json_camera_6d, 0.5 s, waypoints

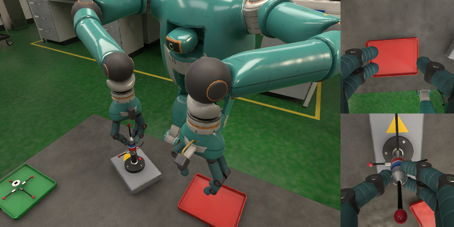R -122 77 675, 1 81 59, 80 -36 48, 9, tips 0 -14 145, 12 12 146, -12 13 146. L 60 139 482, 1 81 58, -80 -35 49, 47, tips 0 33 146, 12 -31 147, -12 -31 147. Base. Camera 613, -1 -81 -59
{"right": {"position": [-0.122, 0.077, 0.675], "rotation": [-0.598, -0.467, 0.651, 0.801, -0.360, 0.478], "gripper": 0.009, "thumb": [0.000, -0.014, 0.145], "index": [0.012, 0.012, 0.146], "middle": [-0.012, 0.013, 0.146]}, "left": {"position": [0.060, 0.139, 0.482], "rotation": [-0.605, 0.467, -0.645, -0.797, -0.349, 0.494], "gripper": 0.047, "thumb": [0.000, 0.033, 0.146], "index": [0.012, -0.031, 0.147], "middle": [-0.012, -0.031, 0.147]}, "base": [0.000, 0.000, 0.000]}

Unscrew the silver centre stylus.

{"right": {"position": [-0.119, 0.077, 0.673], "rotation": [-0.983, 0.115, -0.140, -0.181, -0.577, 0.797], "gripper": 0.000, "thumb": [0.000, 0.003, 0.137], "index": [0.012, -0.002, 0.141], "middle": [-0.012, 0.000, 0.141]}, "left": {"position": [0.060, 0.139, 0.482], "rotation": [-0.605, 0.467, -0.645, -0.797, -0.349, 0.494], "gripper": 0.048, "thumb": [0.000, 0.033, 0.146], "index": [0.012, -0.032, 0.147], "middle": [-0.012, -0.032, 0.147]}, "base": [0.000, 0.000, 0.000]}
